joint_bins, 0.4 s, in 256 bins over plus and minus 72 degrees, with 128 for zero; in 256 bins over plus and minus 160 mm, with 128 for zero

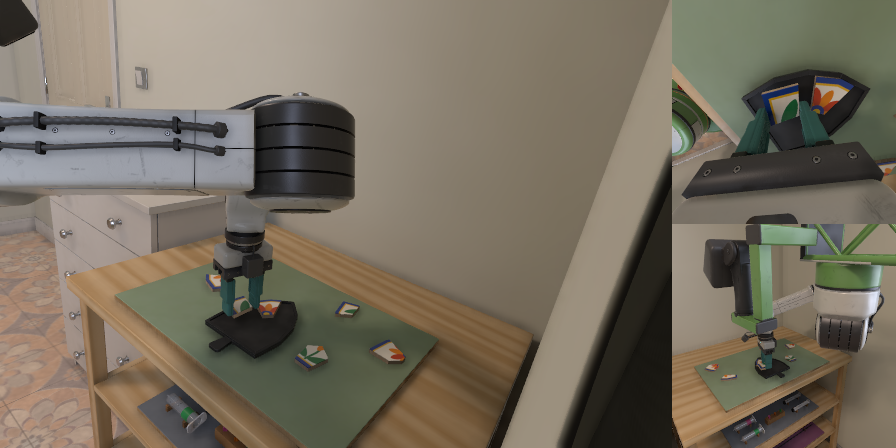R joints 61 99 -110 110 -89 68 -24, 731 -60 861, 1 0 -100, 95 -32 1, 43. Torso joints 362. Base. Camera 263 -511 1270, 82 47 -33, 54 -83 14

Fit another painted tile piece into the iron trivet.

130 128 127 133 126 127 110 104 128 128 128 128
